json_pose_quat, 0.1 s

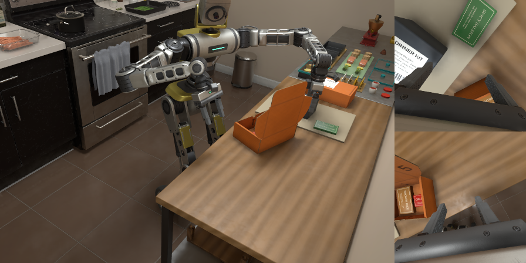R 445 -277 1019, 40 17 -90, 7 -99 -16, 60. L 517 243 973, 0 -1 -100, 68 -73 0, 110. Base. Camera 1255 -1028 1684, -64 53 -56, 60 80 7
{"right": {"position": [0.445, -0.277, 1.019], "rotation": [0.084, -0.975, -0.017, -0.208], "gripper": 0.060}, "left": {"position": [0.517, 0.243, 0.973], "rotation": [0.004, 0.930, 0.368, -0.003], "gripper": 0.110}, "base": [0.000, 0.000, 0.000]}

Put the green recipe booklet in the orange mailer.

{"right": {"position": [0.445, -0.278, 1.019]}, "left": {"position": [0.560, 0.275, 0.967], "rotation": [0.000, 0.957, 0.290, 0.002]}}
